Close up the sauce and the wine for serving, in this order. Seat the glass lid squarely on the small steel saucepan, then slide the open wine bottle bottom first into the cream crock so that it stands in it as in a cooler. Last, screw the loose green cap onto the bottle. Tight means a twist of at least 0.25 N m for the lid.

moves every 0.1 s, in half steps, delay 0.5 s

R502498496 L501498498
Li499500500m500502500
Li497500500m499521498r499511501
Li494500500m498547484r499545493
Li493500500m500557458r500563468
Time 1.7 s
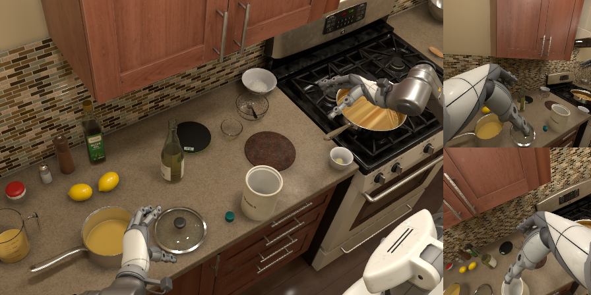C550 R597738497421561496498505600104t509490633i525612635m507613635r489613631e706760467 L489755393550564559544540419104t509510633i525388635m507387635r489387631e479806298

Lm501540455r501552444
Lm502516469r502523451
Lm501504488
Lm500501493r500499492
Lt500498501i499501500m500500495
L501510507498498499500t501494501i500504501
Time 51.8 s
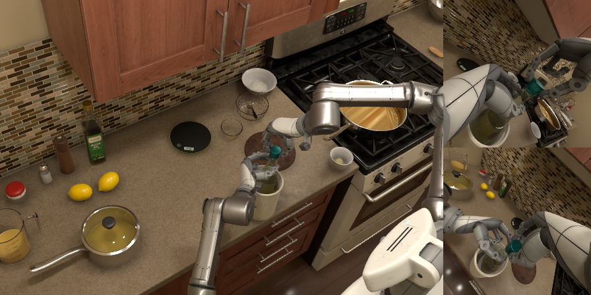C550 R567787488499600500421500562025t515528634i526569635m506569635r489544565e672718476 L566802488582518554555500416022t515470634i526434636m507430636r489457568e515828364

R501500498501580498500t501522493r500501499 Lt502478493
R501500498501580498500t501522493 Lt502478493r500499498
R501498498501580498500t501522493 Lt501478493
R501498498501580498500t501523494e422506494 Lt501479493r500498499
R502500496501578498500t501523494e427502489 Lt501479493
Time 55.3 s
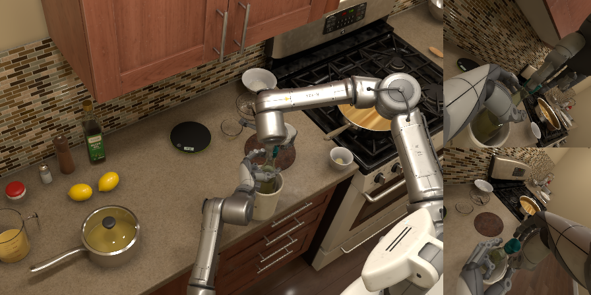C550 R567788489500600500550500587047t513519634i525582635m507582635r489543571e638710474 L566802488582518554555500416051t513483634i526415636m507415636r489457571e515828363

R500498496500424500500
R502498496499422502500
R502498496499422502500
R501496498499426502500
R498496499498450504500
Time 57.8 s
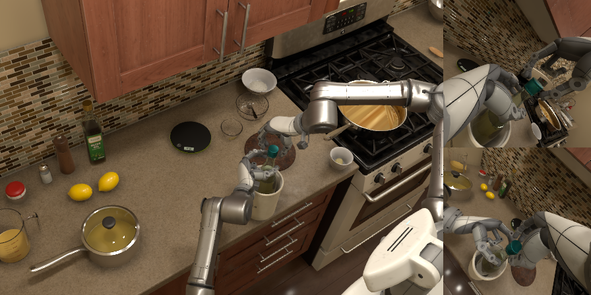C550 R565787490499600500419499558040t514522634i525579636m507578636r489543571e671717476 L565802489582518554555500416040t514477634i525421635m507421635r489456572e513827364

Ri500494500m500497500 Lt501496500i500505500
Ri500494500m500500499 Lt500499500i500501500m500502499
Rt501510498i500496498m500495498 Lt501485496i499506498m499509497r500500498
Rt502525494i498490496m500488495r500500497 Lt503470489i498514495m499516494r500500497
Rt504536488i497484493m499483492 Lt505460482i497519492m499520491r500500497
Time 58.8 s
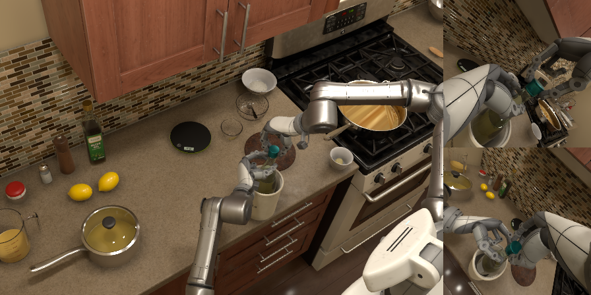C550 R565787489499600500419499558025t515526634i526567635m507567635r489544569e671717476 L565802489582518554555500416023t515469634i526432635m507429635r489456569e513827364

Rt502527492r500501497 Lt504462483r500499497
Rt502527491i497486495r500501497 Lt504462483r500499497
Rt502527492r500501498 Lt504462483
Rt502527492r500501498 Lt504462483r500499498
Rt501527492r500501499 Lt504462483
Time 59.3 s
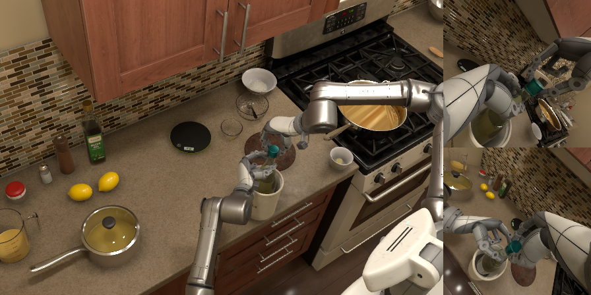C550 R565787490499600500419499558024t515526634i526566635m508567635r489544565e671717476 L565802489582518554555500416022t515469634i525432635m508429635r489456565e513827364

Rt501527492r500501499 Lt504462483r500498499
Rt501527492 Lt504462483
R500500496t501527492 Lt504462483
R500502496500508500500t501527492 Lt504462483
R500502496498522499500t501527492 Lt504462483
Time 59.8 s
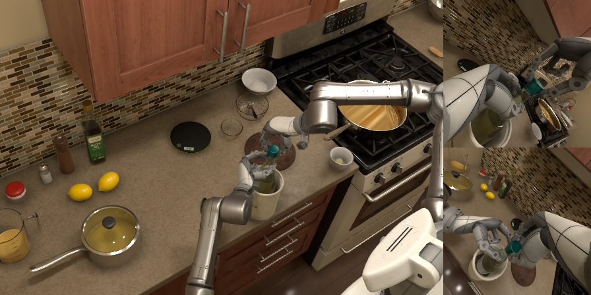C550 R565787489499600500418499558024t515526634i526567635m506567635r489546561e671717476 L565802489582518554555500416022t515469634i525432635m508429635r489455561e513827364

R499500497499532497500t501531489i498484494m500484492 Lt504462483
R499500497501536498500t502535487i497482493m500482491 Lt504462483
R499500497502538501500t503538484i497481492m500481490 Lt504462483
R500500496500538500500t503538485 Lt504462483
R500500496501536498500t502538485 Lt504462483
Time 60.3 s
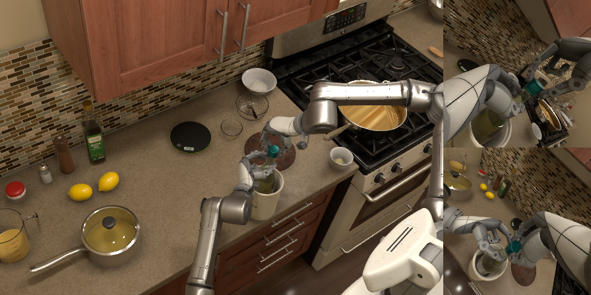C550 R565787489499600500421499561024t515526634i525567635m506567635r489546560e670716476 L565802489582518554555500416022t515469634i525432635m508429635r489453560e513827364

R500500496501536498500t503538485 Lt504462483
R500500496500536500500t503539485 Lt504462483
R499500497500536500500t503538485i495482493e458490498 Lt504462483
R499500497501536498500t503539485 Lt504462483
R500500496501536498500t503539485 Lt504463483
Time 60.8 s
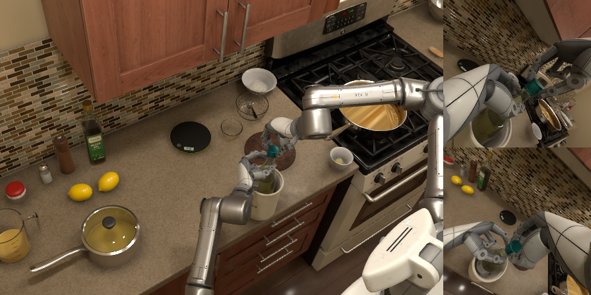C550 R565787490499600500446500584024t515526634i527566635m509567635r489546560e663712476 L565802489582518554555500416022t515469634i525432635m508429635r489453560e513827364

R500500496500536500500t503539485 Lt504463483
R500500496500536500500t503539485 Lt504462483
R500500496498536499500t503539485 Lt503463484
R500500496498536499500t503539485m497480490 Lt503463484
R499500497500536500500t503539485 Lt503463484
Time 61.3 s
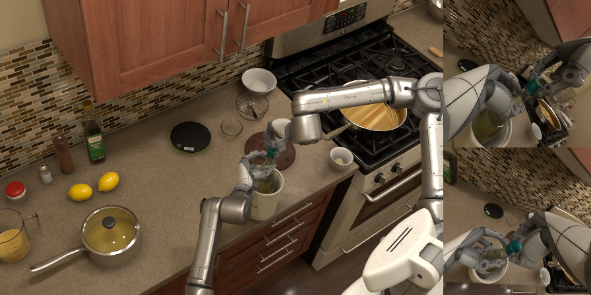C550 R565787490499600500476500597024t515526634i526566635m509567635r489546560e654710475 L564802489582518554555500416022t515468634i525432635m508429635r489453560e513827364

R499500497501536498500t503539485 Lt503463484
R500500496501538498500t503539485 Lt503463484
R500500496500538500500t503539485 Lt503463484i498520492
R502500496500536500500t503539485 Lt503464484
R502500496500538500500t503539485i497482493 Lt503464484
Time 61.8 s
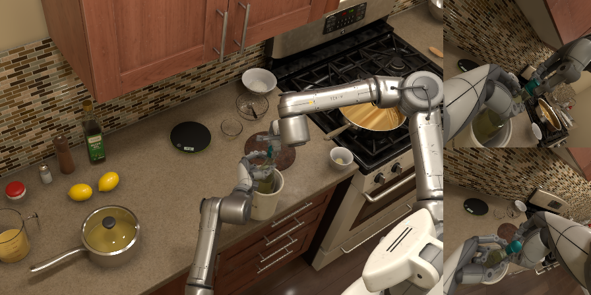C550 R565787490499600500509500600024t515526634i526566635m509567635r489546560e645709475 L564802489582518554555500416022t516468634i525432635m508429635r489453560e513827364

R502500496500534500500t503539485 Lt503464484m497522490
R501498498500494500500t503539485m497479490 L502498496500500500500t503464484
Rt504539485 Lt503465485m498523489
Rt504539485 L502498496t503465485
R502498496t504539484 Lt503465485
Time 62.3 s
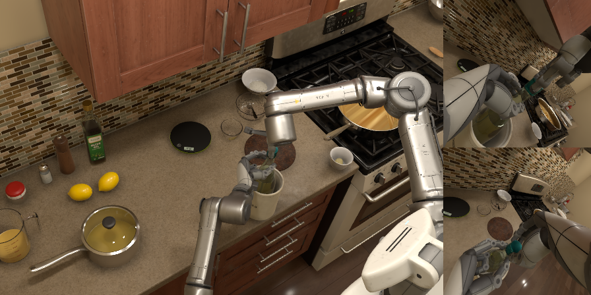C550 R566787490499600500541500591024t515526634i526566635m509567635r489546560e637710474 L564802489583518553554500416022t516467633i527431636m508428636r489453560e513827364

Rt504539484m496479489 Lt503464485
Rt502530490i497487495m496484492 Lt502472490i496515495m498517493
Rt501511498i499495499m498494498 Lt500490497i499505498m499506498
Rt500499500i500501500m500501500 Lt500500499i501500500m501500500
Rm501501500 Lt500501500i501499500m501500500
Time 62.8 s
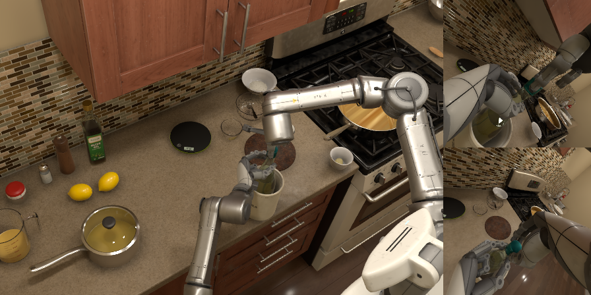C550 R566787490499600500541500591024t515526634i527566635m510567635r489546560e638710474 L565802489583519553554500416021t516467633i527431635m508428636r489453560e512826364

Ri500501500m501501500 Lm500499500
Rt500500499i500501500 Li500499500
Rt500498500i500503500m501503500 Lt500502500i500498500m500498500
Rt499495500i500509500m500509500r500499503 Lt499506500i499493499m500494499r500502503
Rt499494500i499512500m498512500r500499506 Lt498509500i499490499m499491499r500503507
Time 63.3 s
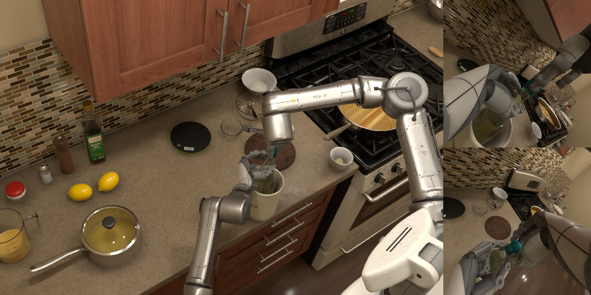C550 R566787490499600500541500591027t514524634i527567635m509568635r489546560e637710474 L564802489583518553554500416025t515469633i528430636m508427636r489453560e512827364

Rt499493500i499512500m497512500r500499506 Lt498510501i499489500m499489499r500503507
Rt499493500i499511500m498510500r500499506 Lt498511501i499490501m499491500r500501506
Rt499493500i499509500m499509500r500499505 Lt498511500i499490500m500492500r500500504
Rt499496500r500499504 Lt498511500i499490500m500491500r500500503
Rt500499500 Lt498511500i500490500m500490500
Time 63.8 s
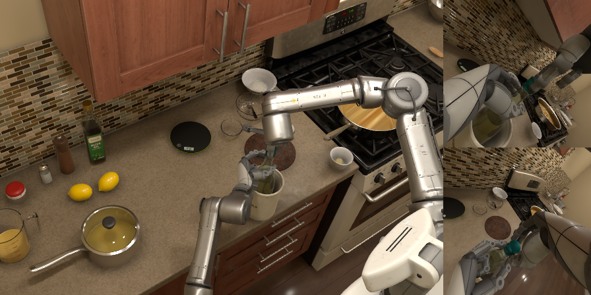C550 R566787490499600500541500591038t514520634i527574635m510575635r489546562e637710474 L565802489583518553554500416035t515474634i527424635m508421636r489454562e513827364

Lt499508500i500493500r500500501
Rm499500500 Li500496500m500497500
hold
hold
R501494498
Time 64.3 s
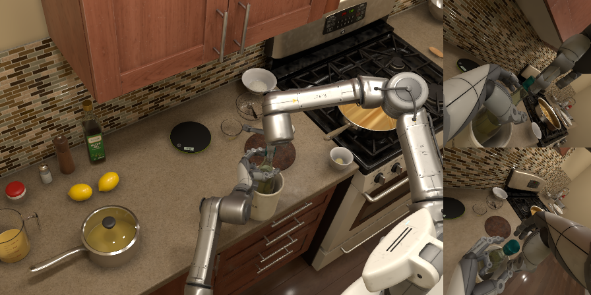C550 R566787490499600500541500591062t512511634i526589635m507590635r489544571e637710474 L565802489583518553554500416068t512491634i525407635m507406635r489456570e513827364

R502478496
R505458496502498501500 L498498495
R519446494502494505500 L487496486
R537444490501488512500 L470494475
R555460486501482516500 L456490464
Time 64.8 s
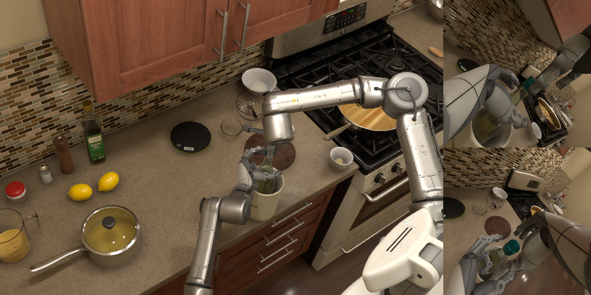C550 R566787490499600500541500591061t512512634i526589635m507590635r489544571e638710474 L565802489583518553554500416079t511497634i526401636m507401635r489456571e513827364

R567480483503476520500 L447486455
R572490483502474522500 L444482444
R572494483502476522500 L445478436e457494444
R568494486502478519500 L451476434
R561494487502478517500 L458476438
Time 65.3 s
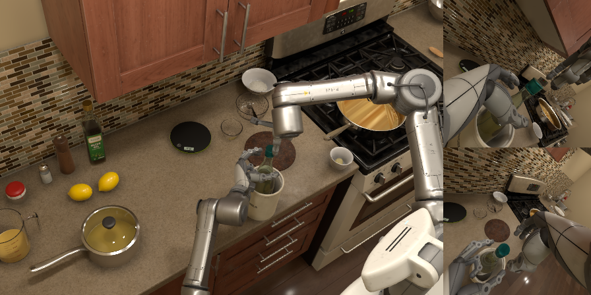C550 R571776489493600501535502594061t512512634i526589635m506590635r489544571e652705473 L560801486583518553554500416079t511497634i526401636m507401635r489456571e508826359

R546496490502484514500 L468482452
R531496492500490509500 L478488468
R513498496 L488494485
R502498496499498502500
hold
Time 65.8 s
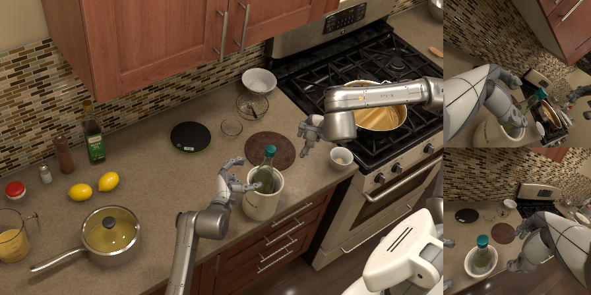C550 R589774485474597500513504599061t512512634i526589635m506590635r489544571e686709468 L545796470582519554555500416079t511497634i526401636m507401635r489456571e496824344

hold
R502498496 L503498495
hold
hold
L502498496
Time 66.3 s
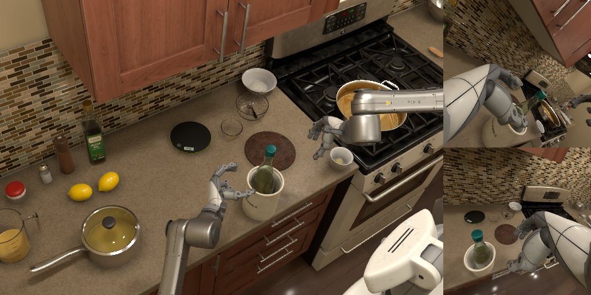C550 R594773484468595498506504600061t512512634i526589635m506590635r489544571e694710465 L541794465583518553554500416079t511497634i526401636m507401635r489456571e494823341

hold
hold
hold
hold
hold
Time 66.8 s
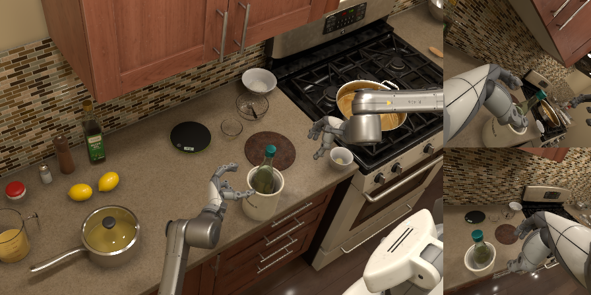C550 R594773484468595498506504600061t512512634i526589635m506590635r489544571e694710465 L542794465583518553554500416079t511497634i526401636m507401635r489456571e494823341

hold
hold
hold
hold
hold
